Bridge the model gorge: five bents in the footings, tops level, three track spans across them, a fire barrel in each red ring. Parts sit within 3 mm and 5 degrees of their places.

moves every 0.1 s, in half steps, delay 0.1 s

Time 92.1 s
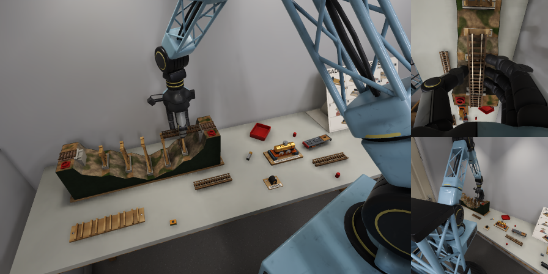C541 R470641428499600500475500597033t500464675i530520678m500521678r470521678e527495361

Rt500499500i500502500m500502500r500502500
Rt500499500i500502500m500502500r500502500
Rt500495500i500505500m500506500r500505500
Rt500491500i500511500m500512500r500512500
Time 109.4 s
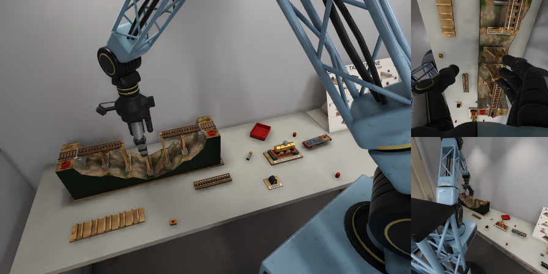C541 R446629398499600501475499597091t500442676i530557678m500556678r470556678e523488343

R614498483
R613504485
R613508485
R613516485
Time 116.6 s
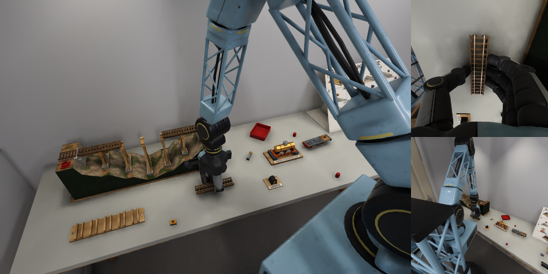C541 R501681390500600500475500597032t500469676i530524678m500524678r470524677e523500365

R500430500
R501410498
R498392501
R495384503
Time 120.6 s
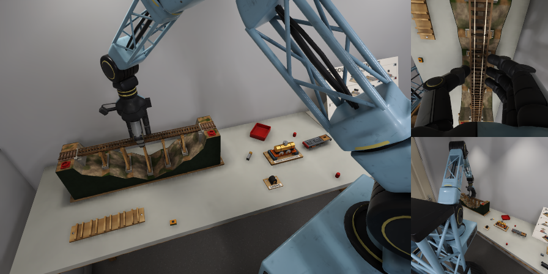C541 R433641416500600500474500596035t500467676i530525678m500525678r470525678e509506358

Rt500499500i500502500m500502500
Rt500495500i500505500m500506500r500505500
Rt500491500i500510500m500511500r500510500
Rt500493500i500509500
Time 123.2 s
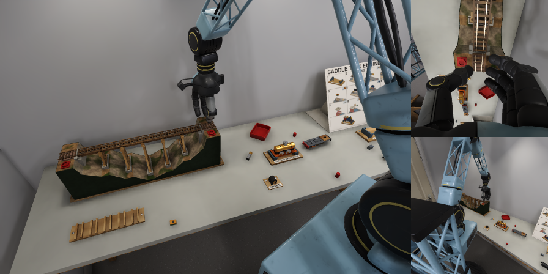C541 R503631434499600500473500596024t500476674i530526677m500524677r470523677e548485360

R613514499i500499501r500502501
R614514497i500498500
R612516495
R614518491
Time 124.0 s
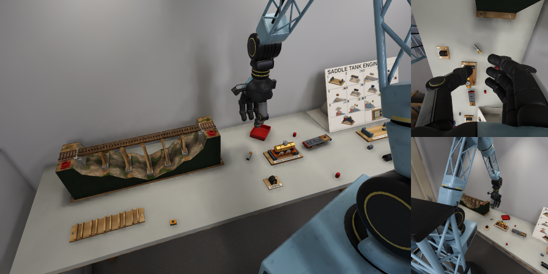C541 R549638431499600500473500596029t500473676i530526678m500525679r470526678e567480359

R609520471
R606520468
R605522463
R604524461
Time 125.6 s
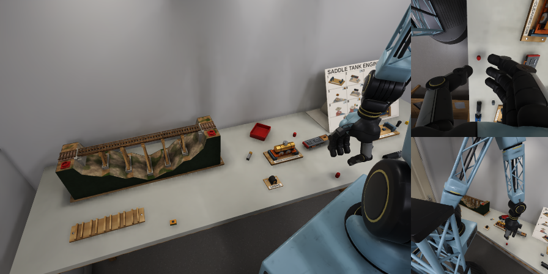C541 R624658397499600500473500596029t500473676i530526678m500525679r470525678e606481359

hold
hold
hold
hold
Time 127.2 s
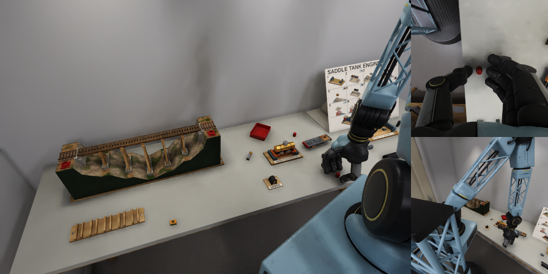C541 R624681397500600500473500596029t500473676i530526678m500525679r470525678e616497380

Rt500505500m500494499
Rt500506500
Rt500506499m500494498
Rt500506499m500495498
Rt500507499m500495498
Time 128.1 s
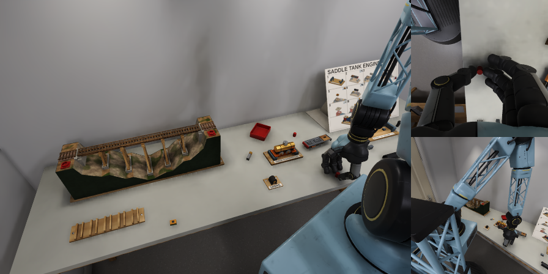C541 R624681397500600500473500596011t500483675i530526678m500517676r470525678e616497380

hold
Rm500494498
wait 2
R500480500
R500460500
R498436501500498500500
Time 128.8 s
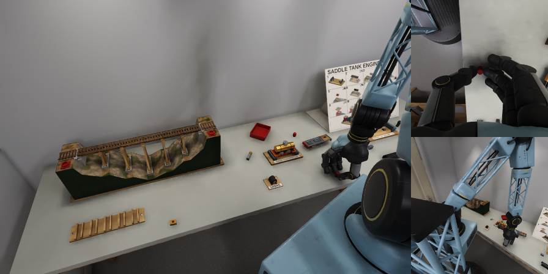C541 R624678397500600500473500596010t500484675i530526678m500517676r470525678e614494376

R494422505500496500500
R484404518500490500500
R467396532498482499500
R444400552498470499500
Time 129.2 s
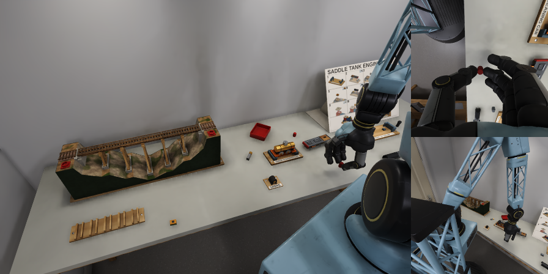C541 R622662399500600501468499595010t500484675i530526678m500517676r470525678e604482361

R425412567498460499500
R410426575500452500500
R401438578500446500500
R391448575499442502500
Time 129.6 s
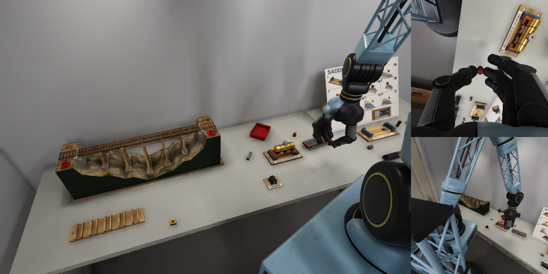C541 R607644412501600501443500582010t500484675i530526678m500517676r470525678e593476353

R386456572499440502500
R381462562500438500500
R375466554500436500500
R369470544499436502500
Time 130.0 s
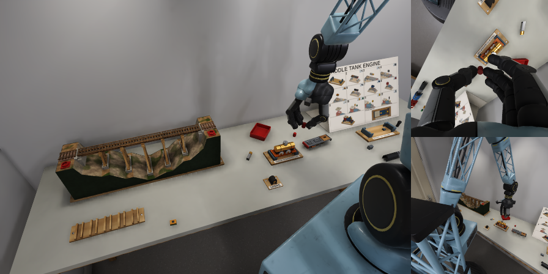C541 R583635426501600500414501551010t500484675i530526678m500517676r470525678e587476354

R368472535499436502500
R365476524501436502500
R362478514502434501500
R361482502499434502500
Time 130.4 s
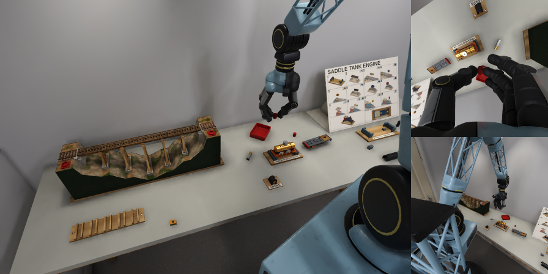C541 R556630433501600500400501508010t500484675i530526678m500517676r470525678e581477357

R362482493499436502500
R363486483499438502500
R363488475500440500500
R368492468502442501500
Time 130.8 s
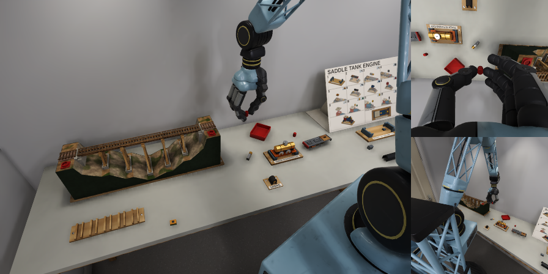C541 R528627431501600500407501464010t500484675i530526678m500517676r470525678e574479360

R376494462501446502500
R395498461499454502500
R416500466499464502500
R451504481499478502500
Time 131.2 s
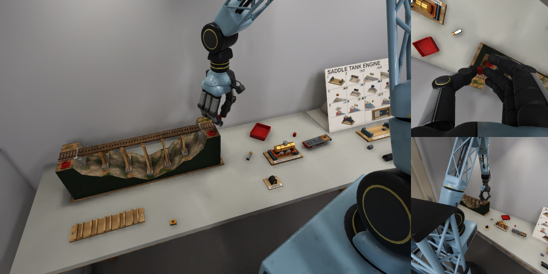C541 R504626423501600500426501433010t500484675i530526678m500517676r470525678e567482363

R483506493
R500506500
hold
hold
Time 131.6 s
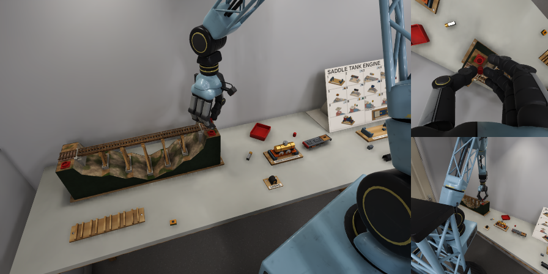C541 R500627422500600500430500428010t500484675i530526678m500517676r470525678e566482364

hold
hold
R505516497
R510532495
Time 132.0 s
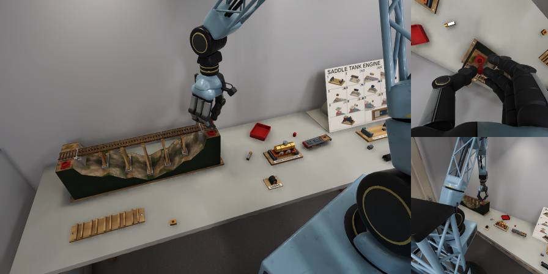C541 R500628422500600500430500429010t500484675i530526678m500517676r470525678e566482364

R509542497
R504538499
R500530500
R498522501
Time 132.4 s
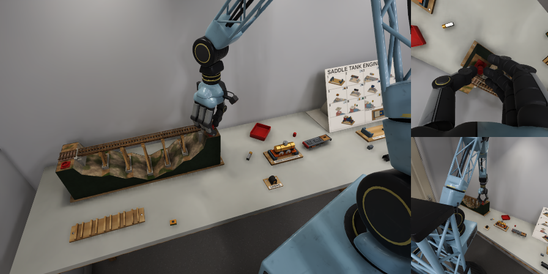C541 R501636421500600500430500428010t500484675i530526678m500517676r470525678e564485368

R497514503
R497510503
R498506501
R499504502
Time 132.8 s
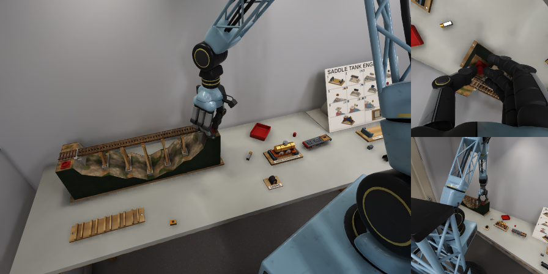C541 R501638422500600500430500429010t500484675i530526678m500517676r470525678e563486369

R500502500
hold
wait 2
Rt500497499m500502499
hold
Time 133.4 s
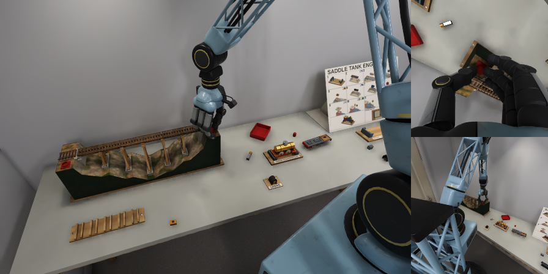C541 R501638422500600500430500429010t500484675i530526678m500517676r470525678e563486370

Rt500497499m500502499
Rt500497499m500502499
Rt500495500m500504501
Rt500494501m500505502
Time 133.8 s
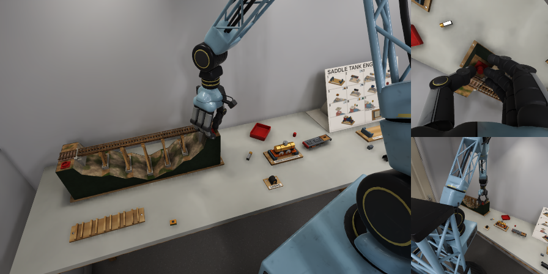C541 R501638422500600500430500429016t500480674i530526678m500520675r470525678e563486369

Rt500493502
Rt500494501m500503501
Rm500503501
hold
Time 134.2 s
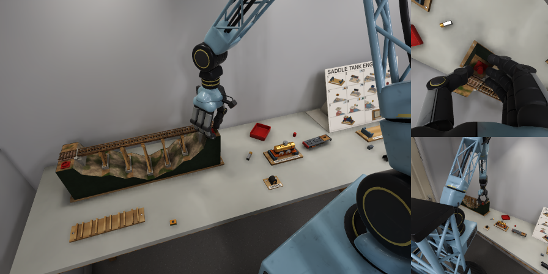C541 R501638422500600500430500429028t500473676i530526678m500525677r470525678e563486369

hold
hold
R500482500m500499501
R506464502
R528452511500502500500m500499500
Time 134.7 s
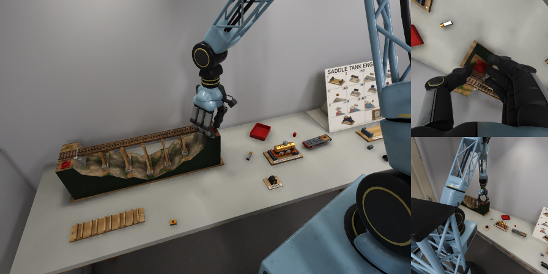C541 R501635422500600500430500428031t500472675i530526678m500526678r470525678e564485368

R558456522500504500500
R588472535500508500500
R605488540500508500500
R610502542498508499500
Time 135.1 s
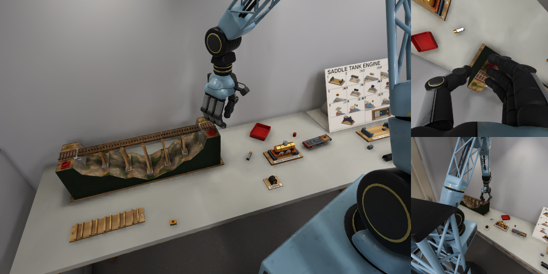C541 R516629428500600501427500431030t500472675i530526678m500525678r470525678e573481363

R610510544500508500500
R608520544500510500500
R607526541501508498500
R607528541501508498500
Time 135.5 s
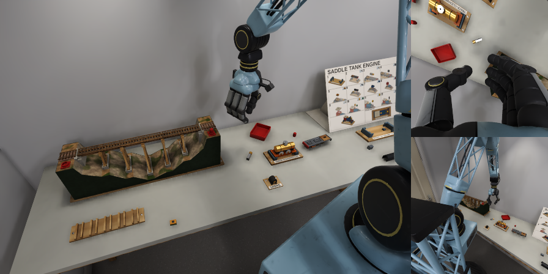C541 R538632436500600500423500436030t500472675i530526678m500525678r470525678e582482366

R607530541501508498500e549516525
R605534540500508500500e550520528
R605536540500508500500e548522529
R603538540500508500500
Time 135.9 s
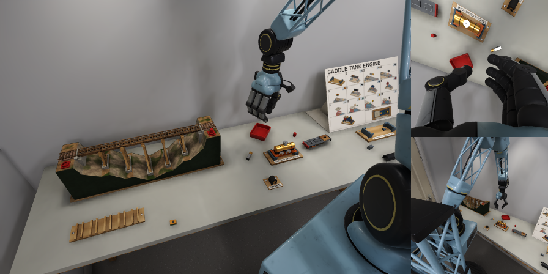C541 R560639444500600500420500440030t500472675i530526678m500525678r470525678e592486371

R603538540501508498500
R603542540501508498500
R600542541502508501500
R601544539502508501500
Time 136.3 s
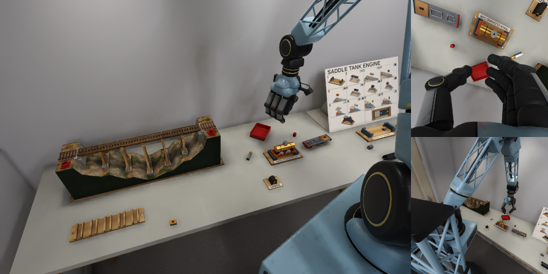C541 R581647453500600500417500445030t500472675i530526678m500525678r470525678e602492378

R600544537500508500500
R586542533501508498500
R571536528502506499500
R541528517
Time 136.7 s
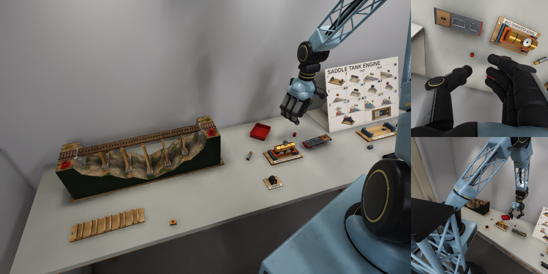C541 R598656459500600500414500449030t500472675i530526678m500525678r470525678e611499384

R515522505
R498512499
R496504499
hold
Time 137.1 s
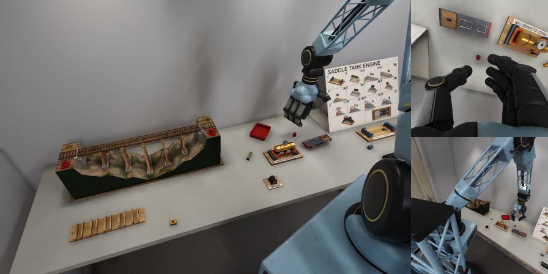C541 R600659460500600500414500449030t500472675i530526678m500525678r470525678e612501386

hold
R502516501
R505536504
R505564504
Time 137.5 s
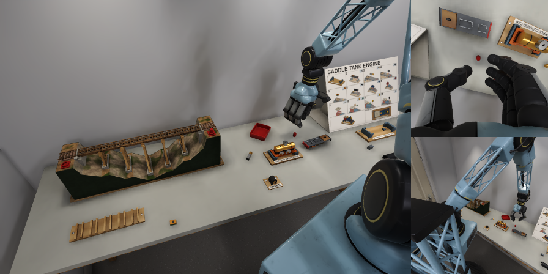C541 R601662460500600500414500449030t500472675i530526678m500525678r470525678e612503388

R505578504
R502578501498500499500
R500566500
R498548499
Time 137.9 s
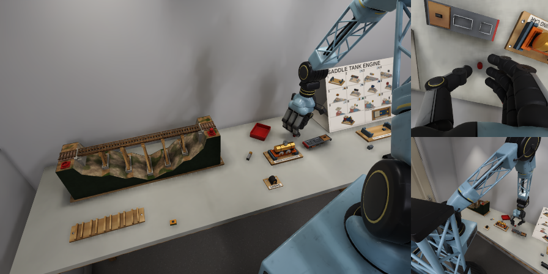C541 R602677461500600499414500449030t500472675i530526678m500525678r470525678e612512396

R498530499502500501500
R501514498
hold
hold
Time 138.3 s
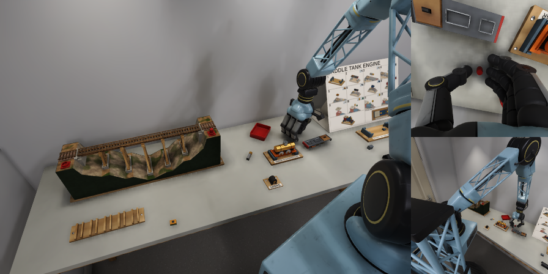C541 R602681461500600500414500449030t500472675i530526678m500525678r470525678e612515398

R500498500
hold
Rt500505501m500495499
Rt500505500
Rt500506500m500495499
Rt500507499m500495498
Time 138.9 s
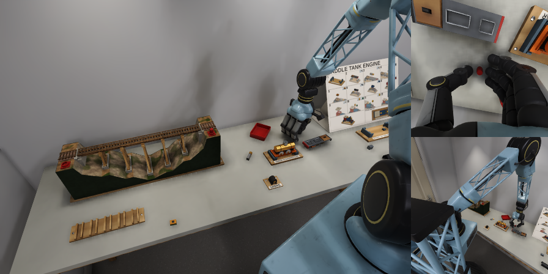C541 R602681461500600500414500449023t500475676i530526678m500521677r470525678e612515398

Rt500507499m500495498
Rt500507499m500495498
Rt500507499m500495499
Rt500507499m500495499
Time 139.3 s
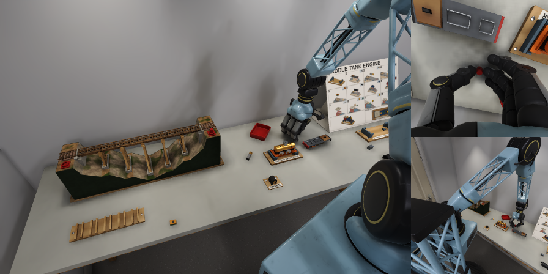C541 R602681461500600500414500449012t500482675i530526678m500517675r470525678e612515398

Rt500507498m500495498
hold
hold
R500482500m500493498
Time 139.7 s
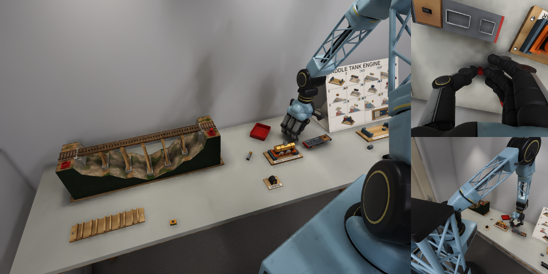C541 R602681461500600500414500449010t500484675i530526678m500518676r470525678e612515398

R500460500
R498432499
R492416498
R477402493
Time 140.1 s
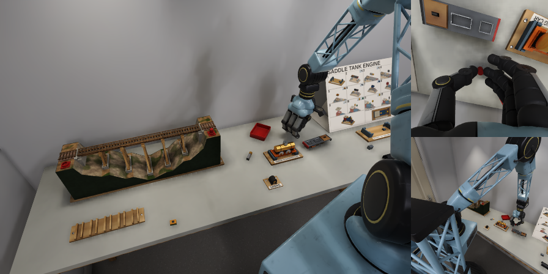C541 R601672461500600500414500449010t500485675i530526678m500518676r470525678e612507392

R458398487
R435406480498498499500
R420422473498496499500
R407438469
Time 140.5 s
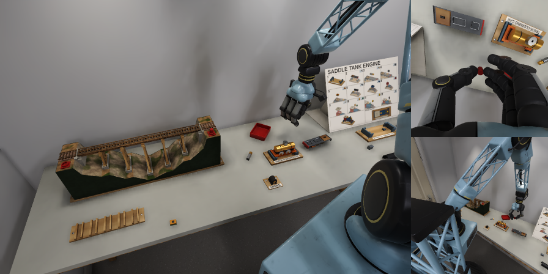C541 R592652458500600500414500449010t500485675i530526678m500518676r470525678e606495381

R399448467500496500500
R393456465
R392462465498496501500
R393468465498496501500
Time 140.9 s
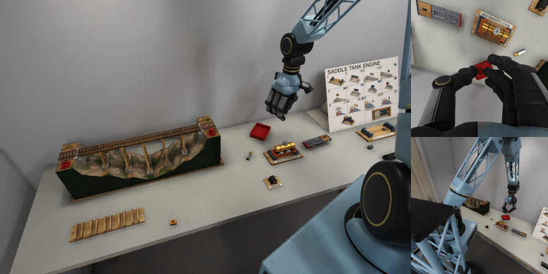C541 R571642451500600500415501447010t500485675i530526678m500518676r470525678e595488374

R393472465
R390474464500496500500
R388476464500496500500
R390480464500496500500
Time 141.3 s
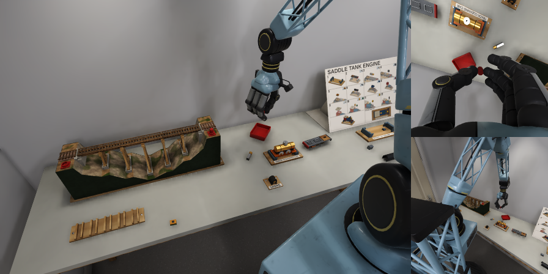C541 R549636444500600500417500444010t500485675i530526678m500518676r470525678e585485370

R390482464
R388482464499496502500
R388484464499496502500
R388486464499496502500
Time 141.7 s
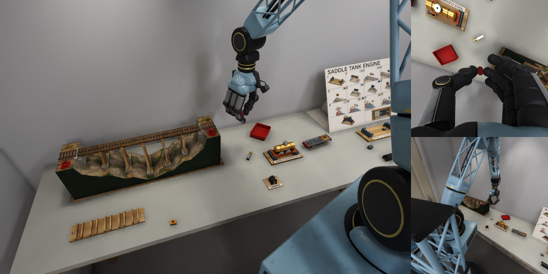C541 R526632437500600500418500442010t500485675i530526678m500518676r470525678e575484368

R388486464500496500500
R388488464498496499500
R390488464500496500500
R390490464499496502500
